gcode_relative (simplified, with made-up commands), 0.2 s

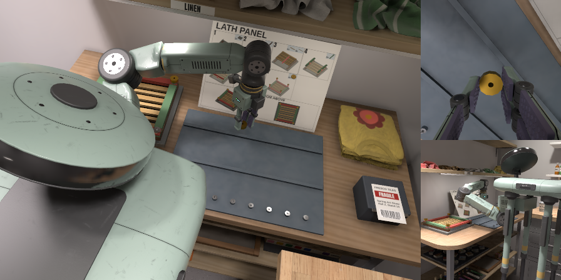R 610 -198 909, 2 -1 -100, 81 -59 2, 27. Base. Camera -114 -239 1682, 62 12 -77, 28 -96 8

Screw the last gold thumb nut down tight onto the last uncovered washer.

G91 G1 X-14.4 Y44.5 Z0.2 A-0.2 B0.0 C9.5 S18.2
